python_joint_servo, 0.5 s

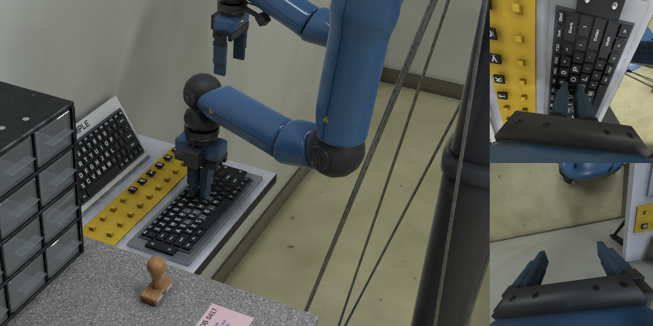R joints 6 14 97 0 -111 -6, 511 -260 146, 0 0 -100, 0 100 0, 94. L joints -19 -4 97 0 -93 108, 396 110 30, 1 0 -100, -100 0 -1, 16. Torso joints 831. Base. Camera -233 1360 952, 33 -79 -52, -91 -42 5
right.servo_j([0.102, 0.243, 1.690, 0.000, -1.933, -0.102])
right.gripper.move(0.094)
left.servo_j([-0.325, -0.068, 1.701, -0.005, -1.629, 1.894])
left.gripper.move(0.016)
torso.move(0.831)
base.move(0.000, 0.000, 0.000)

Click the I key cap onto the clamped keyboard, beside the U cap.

left.servo_j([-0.325, -0.065, 1.696, -0.005, -1.627, 1.895])
left.gripper.move(0.031)
